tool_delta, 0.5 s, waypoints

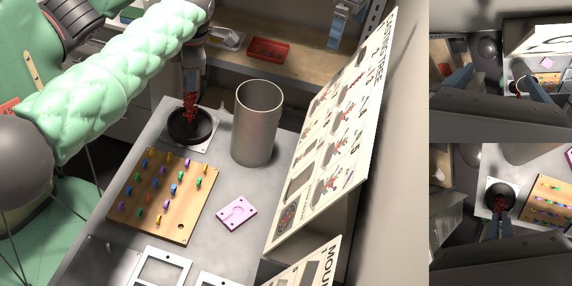R -20 743 808, 0 100 0, 16 0 -99, 8. L 294 578 807, 0 100 0, -58 0 -81, 110. Camera 899, 3 76 65, 100 -5 0

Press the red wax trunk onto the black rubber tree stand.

R500500513500500500498 L500500500500500500500
